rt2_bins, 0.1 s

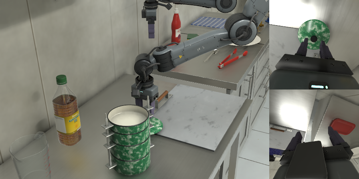R 523 -233 245, 0 0 -100, 0 -100 0, 94. L 549 259 75, 0 0 -100, 87 -49 0, 42. Base. Camera 509 1449 797, 6 -89 -46, -100 -5 -4

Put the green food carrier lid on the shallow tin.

0 128 128 128 128 128 128 0 128 128 124 128 128 128 141 128 128 128
